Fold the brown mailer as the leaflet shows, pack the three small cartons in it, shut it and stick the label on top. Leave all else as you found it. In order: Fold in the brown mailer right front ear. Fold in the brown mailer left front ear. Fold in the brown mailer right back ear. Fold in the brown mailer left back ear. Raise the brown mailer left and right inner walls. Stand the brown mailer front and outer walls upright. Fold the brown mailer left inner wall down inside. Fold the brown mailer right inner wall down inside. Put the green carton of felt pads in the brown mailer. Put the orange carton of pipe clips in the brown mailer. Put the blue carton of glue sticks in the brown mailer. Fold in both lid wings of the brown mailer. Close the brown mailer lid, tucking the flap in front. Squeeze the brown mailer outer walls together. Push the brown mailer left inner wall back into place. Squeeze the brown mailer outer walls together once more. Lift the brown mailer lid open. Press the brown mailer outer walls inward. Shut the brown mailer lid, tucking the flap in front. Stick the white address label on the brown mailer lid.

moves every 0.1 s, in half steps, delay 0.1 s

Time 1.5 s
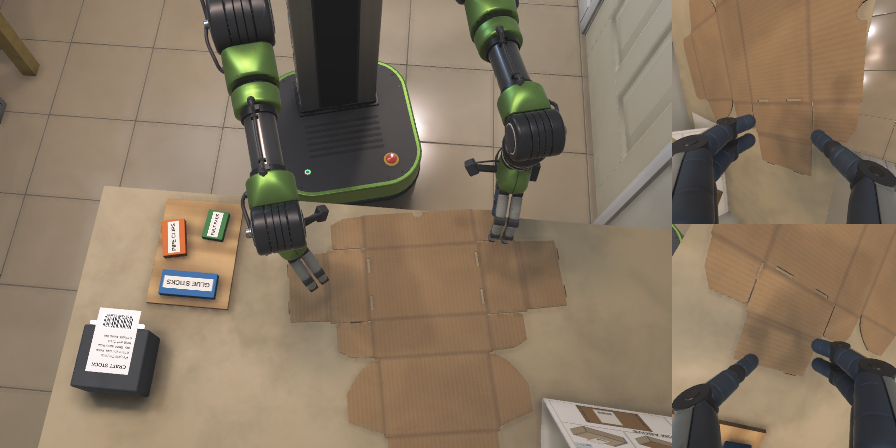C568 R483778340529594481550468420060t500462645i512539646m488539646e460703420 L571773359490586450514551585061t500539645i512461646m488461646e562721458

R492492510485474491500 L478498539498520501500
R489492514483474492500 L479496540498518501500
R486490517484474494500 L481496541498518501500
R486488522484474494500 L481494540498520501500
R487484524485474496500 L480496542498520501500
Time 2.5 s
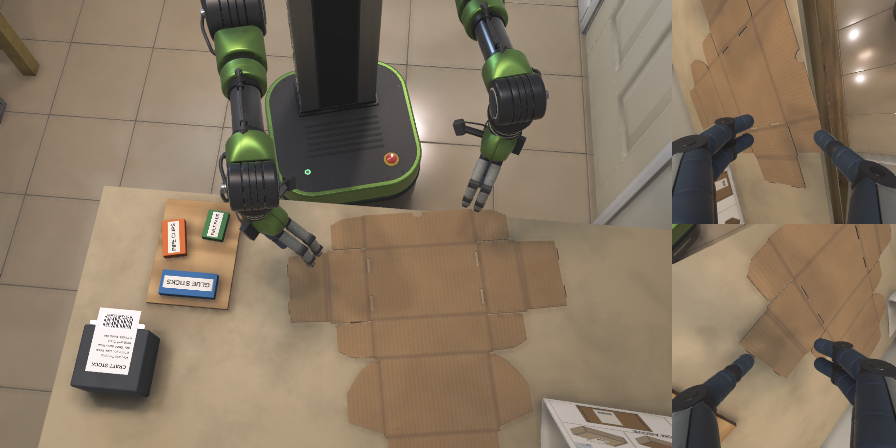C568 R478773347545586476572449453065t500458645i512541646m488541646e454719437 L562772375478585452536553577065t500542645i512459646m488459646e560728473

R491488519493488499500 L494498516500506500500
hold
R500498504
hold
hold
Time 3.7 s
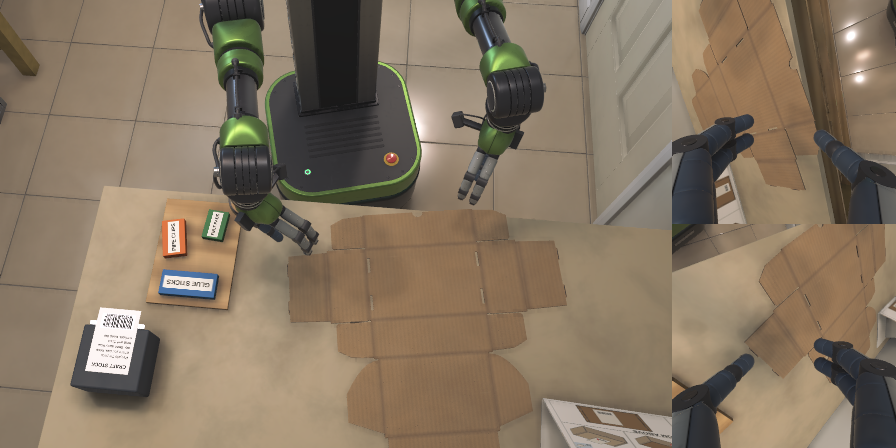C568 R477772351547585476575447461065t500458645i512541646m488541646e453722443 L561772377476585453539553576065t500542645i512459646m488459646e559729475

B500501499
B501508495
B503519488
B505532479
B506543472
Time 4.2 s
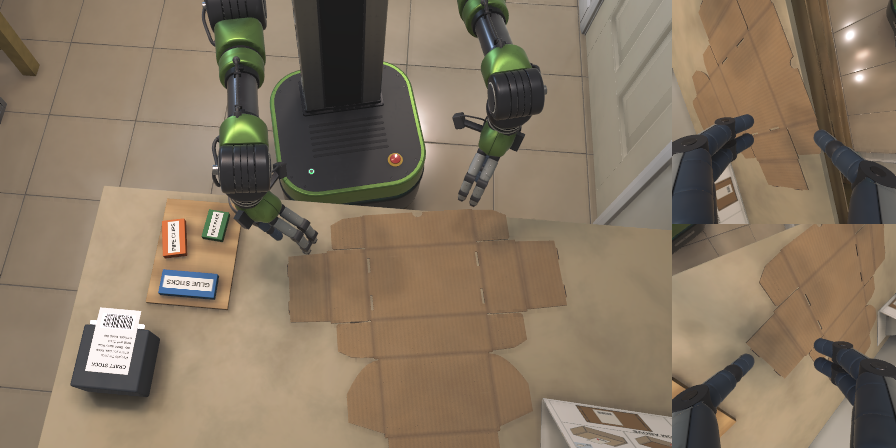C568 R477772351547584474574446459065t500458645i512541646m488541646e455722444 L562771376475585454541553575065t500542645i512459646m488459646e562729474

B508552467
B509557464
B510560462
B510559462
B509555464
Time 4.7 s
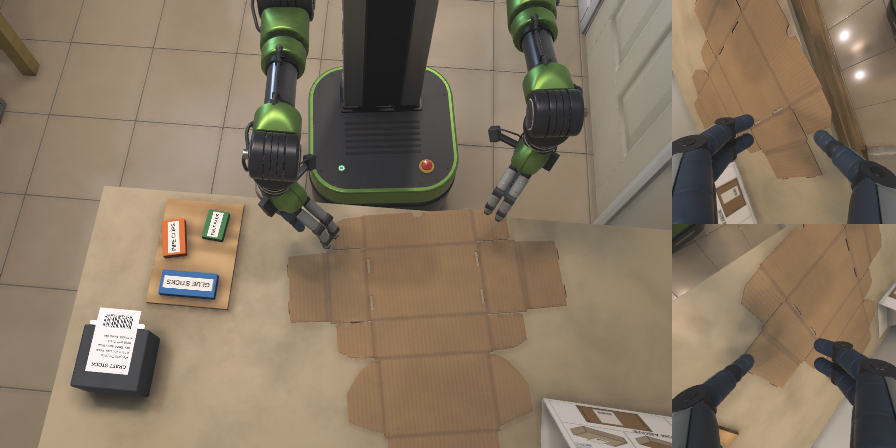C568 R488772355542585468567447449065t500458645i512541646m488541646e480722450 L576772366468585458551553568065t500542645i512459646m488459646e590729463

B507548469
B506539475
B504528482
B502516489
hold
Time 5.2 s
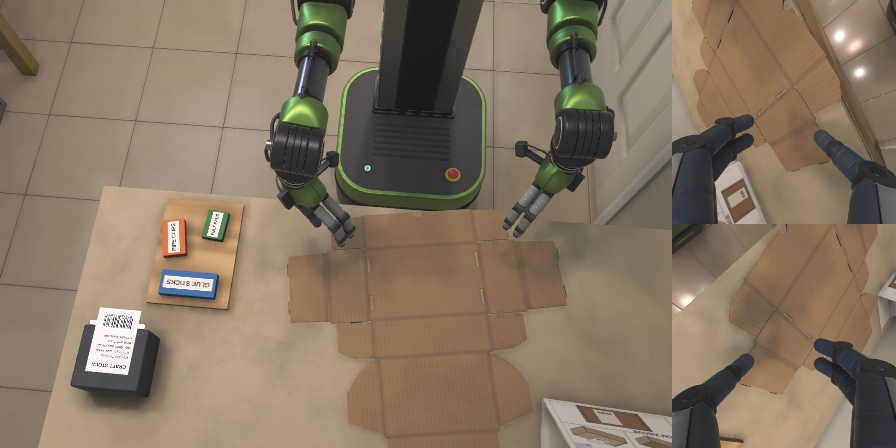C568 R494772356539585464563447443065t500458645i512541646m488541646e493722452 L582772360464585461557553563065t500542645i512459646m488459646e604729456

hold
hold
hold
hold
hold
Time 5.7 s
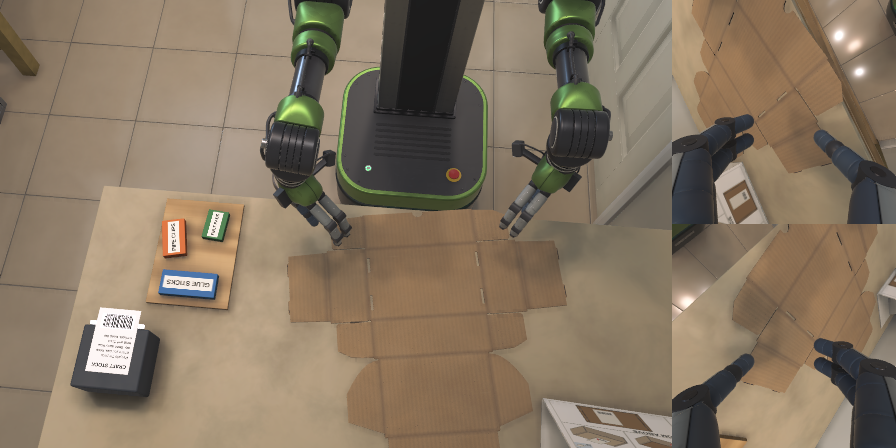C568 R492772356539585464563447443065t500458645i512541646m488541646e493722452 L581772360465585461557553563065t500542645i512459646m488459646e605729456

hold
L499498503
hold
hold
hold
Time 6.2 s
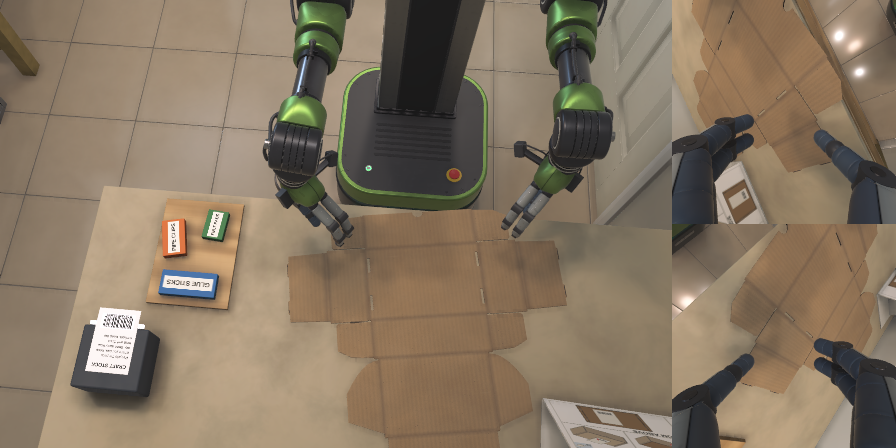C568 R493772356539585464563447443065t500458645i512541646m488541646e494722452 L581772360465585461557553563065t500542645i512459646m488459646e605729455

hold
hold
R501502502 L501502502
R501514502e500514496 L501514502e500514496
R499528503e500530496 L499530503e500530496
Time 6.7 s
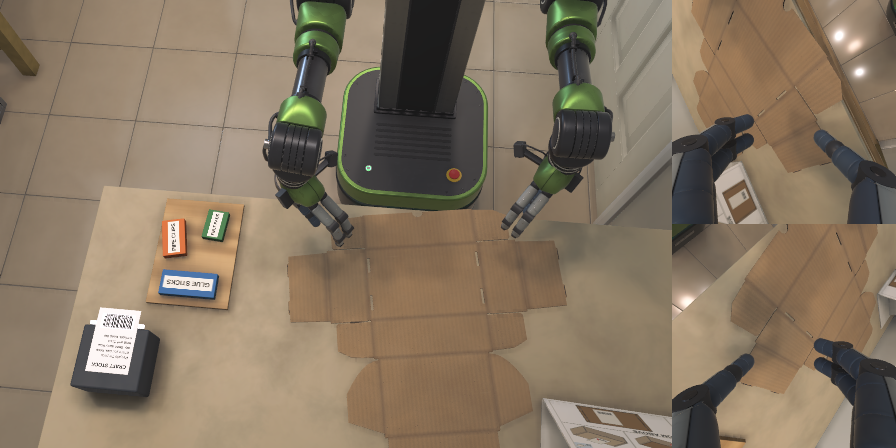C568 R493772356539585464563447443065t500458645i512541646m488541646e494723452 L581772360465585461557553563065t500542645i512459646m488459646e605729456

R501538502e500540496 L501538502e500542496
R501532502e498536496 L501532502e498536496
L501518502
R501506502
hold
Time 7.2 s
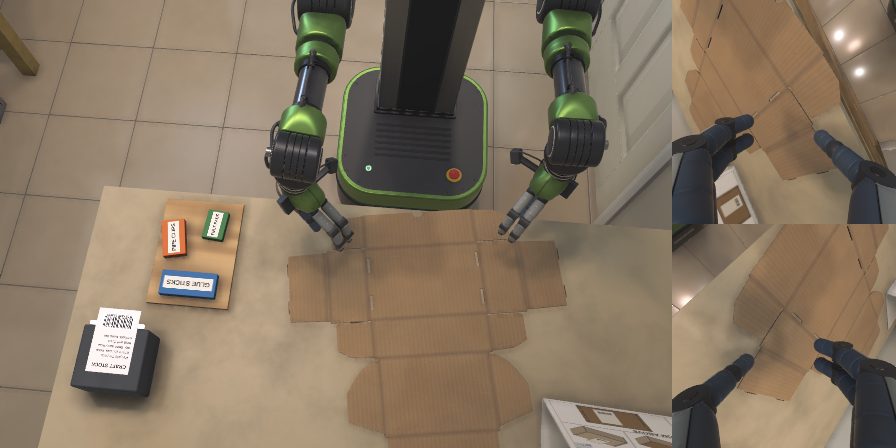C568 R493778356539585464563447443065t500458645i512541646m488541646e494729452 L581778360465585461557553563065t500542645i512459646m488459646e605735455

hold
hold
hold
R503520501 L477504502
R506542499 L448508502
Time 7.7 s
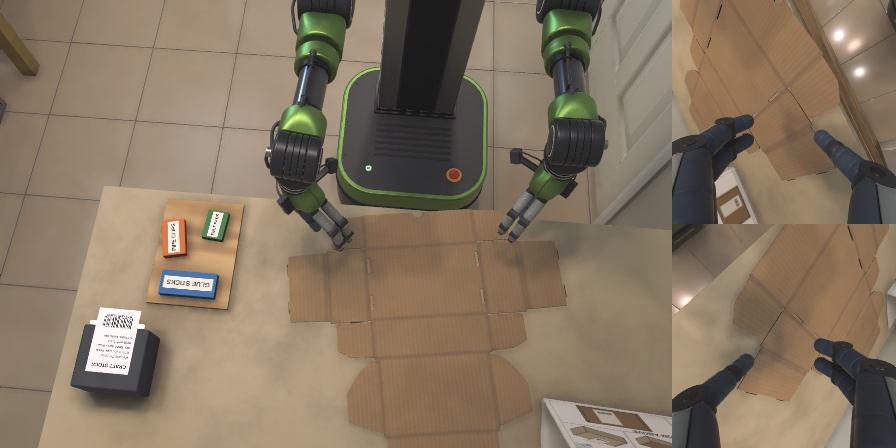C568 R493778356539585464563447443065t500458645i512541646m488541646e494729452 L581778360465585461557553563065t500542645i512459646m488459646e605735456

R506552499500498500500 L418514504
R504548500 L401516503
R501538502 L396516503
R501530502 L401514503
R501518502 L417516505
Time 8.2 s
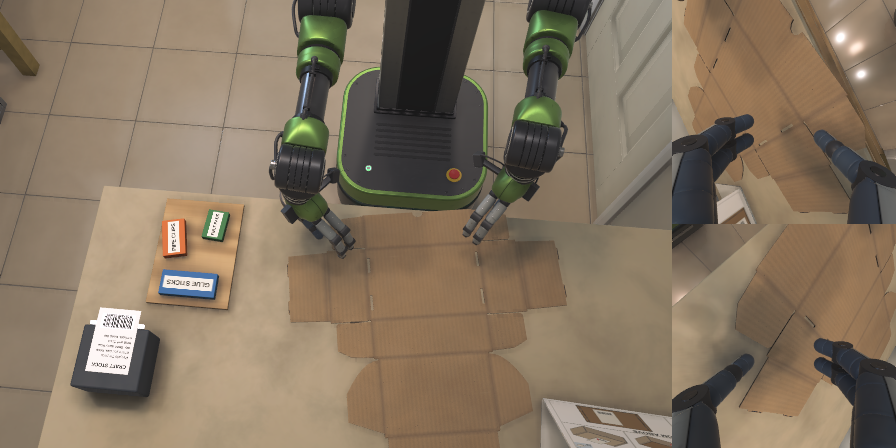C568 R494789356540585465563447443065t500458645i512541646m488541646e494729452 L562782360465585461557552563065t500542645i512459646m488459646e599734453

R501508502 L432518505
L453522504
L472528502
Rt500498500 L487528501
L496524502
